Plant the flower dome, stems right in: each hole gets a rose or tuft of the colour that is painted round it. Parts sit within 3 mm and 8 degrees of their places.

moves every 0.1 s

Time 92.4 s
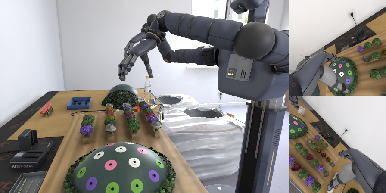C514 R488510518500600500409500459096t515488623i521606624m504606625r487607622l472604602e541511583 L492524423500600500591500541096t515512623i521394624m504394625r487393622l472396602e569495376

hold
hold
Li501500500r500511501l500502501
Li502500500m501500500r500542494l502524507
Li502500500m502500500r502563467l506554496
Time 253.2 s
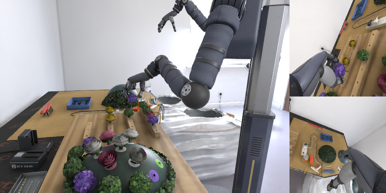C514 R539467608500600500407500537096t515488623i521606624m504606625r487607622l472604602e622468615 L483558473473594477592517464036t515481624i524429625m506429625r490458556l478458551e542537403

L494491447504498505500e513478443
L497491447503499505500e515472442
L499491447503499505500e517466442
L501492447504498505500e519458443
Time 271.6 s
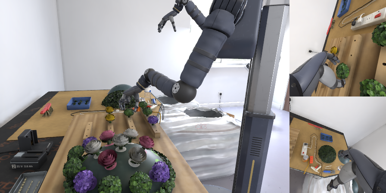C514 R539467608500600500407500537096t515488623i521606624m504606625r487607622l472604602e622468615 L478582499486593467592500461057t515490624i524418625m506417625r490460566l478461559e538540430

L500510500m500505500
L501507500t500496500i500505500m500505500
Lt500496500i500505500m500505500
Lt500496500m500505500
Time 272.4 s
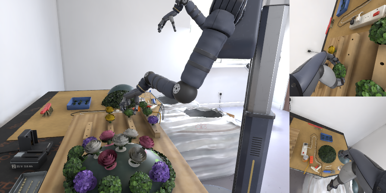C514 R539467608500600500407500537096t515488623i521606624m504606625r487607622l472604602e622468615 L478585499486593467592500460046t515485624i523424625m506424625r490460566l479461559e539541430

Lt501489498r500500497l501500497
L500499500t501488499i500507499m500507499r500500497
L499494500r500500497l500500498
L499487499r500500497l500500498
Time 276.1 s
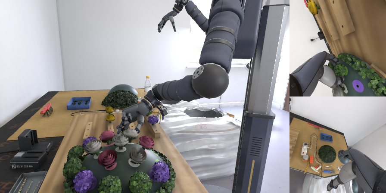C514 R539467608500600500407500537096t515488623i521606624m504606625r487607622l472604602e622468615 L484580415478551417586471459037t515480624i523428625m506428625r490458556l478458551e543521375

Lt500489498m500504499r500499500
hold
hold
L500500499t501495500i500503500m500502500
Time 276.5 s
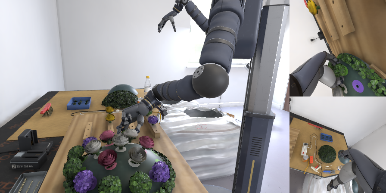C514 R539467608500600500407500537096t515488623i521606624m504606625r487607622l472604602e622468615 L484580415478551417586471459037t514480624i523428625m506428625r490457556l478458551e543521375

L500499500t501500500i500501500m500501500r500501500
Lt501502500i500499500m500499500
L499498502t500502500i500497500m500497500
L500494505t500503500i500496500m500496500
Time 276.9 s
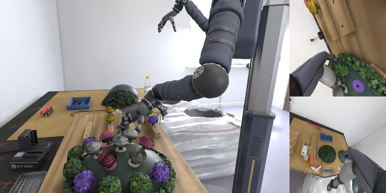C514 R539467608500600500407500537096t515488623i521606624m504606625r487607622l472604602e622468615 L484580415478551417586471459041t515483624i524427625m506426625r490458556l478458551e543521375

L501490510t500507500i500491500m500492500r500501502l500501501
L501487519t500512500i500487500m500487500r500501504l500500503
L502486528501500500500t500509500i500489500l500501503
L504489538503500500500r500501506l501502506
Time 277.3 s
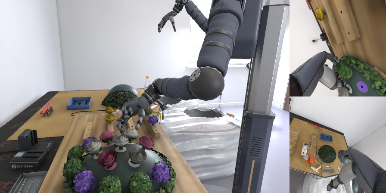C514 R539467608500600500407500537096t515488623i521606624m504606625r487607622l472604602e622468615 L484575423478552417586471459064t515493624i524414625m506414625r490459560l478459553e542524380

L505493547505500500500
L506496551507500500500r500501505l500500503e493521536
L506498552508500500500r500500502l500500502e494518536
L505498551508500500500
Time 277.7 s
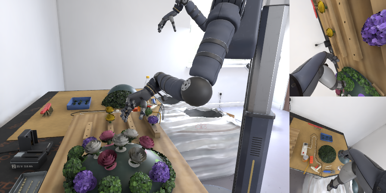C514 R539467608500600500407500537096t515488623i521606624m504606625r487607622l472604602e622469615 L487573445478559423586475456068t515495624i524412625m506412625r490460565l478460558e540533395

L506498551509501500500r500500501
L506498551509501500500l501500501
L506499551509500501500
L506499552509500501500
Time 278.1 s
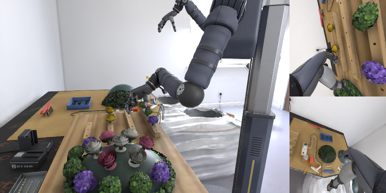C514 R539467608500600500407500537096t515488623i521606624m504606625r487607622l472604602e622468615 L489572468477569431586482453068t515495624i524412625m506412625r490460566l479461560e540539412

L506500552509501500500e499506538
L506500551509501500500e499503537
L506500551509500500500e501502537
L506500551510500500500
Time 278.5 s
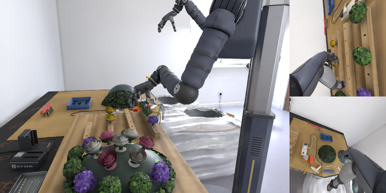C514 R539467608500600500407500537096t515488623i521606624m504606625r487607622l472604602e622468615 L492573491477577441586488451068t515495624i524412625m506412625r490460566l479461560e540541430

L506501551510501501500
L506502551509501501500
L506502551509500500500e502494537
L506502551509500500500e491488534
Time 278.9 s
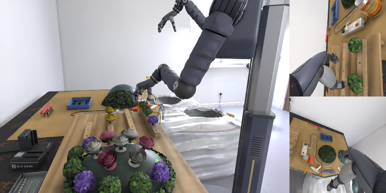C514 R539467608500600500407500537096t515488623i521606624m504606625r487607622l472604602e622468615 L494574515476585452586495449068t515495624i524412625m506412625r490460566l479461560e541539446

L506504549508501500500e483483532
L505505541505501500500e482481529
L504506533503500500500e486482526
L502506521e491487519
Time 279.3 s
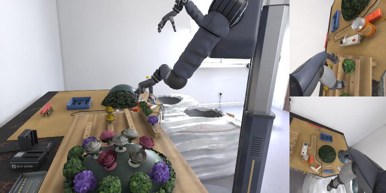C514 R539467608500600500407500537096t515488623i521606624m504606625r487607622l472604602e622468615 L496575532476588459586500448068t515495624i524412625m506412625r490460566l479461560e535532460

L501505511e495493510
L500503504
hold
hold
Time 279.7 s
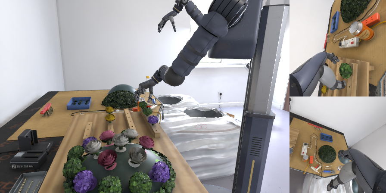C514 R539467608500600500407500537096t515488623i521606624m504606625r487607622l472604602e622469615 L497577537476588459586500449068t515495624i524412625m506412625r490460566l479461560e533530463

hold
L501506500t500495500i500504500m500504500e496498500
L501512500t500494500i500505500m500505500e494496501
L499514500t500494500i500505500m500505500e499499501
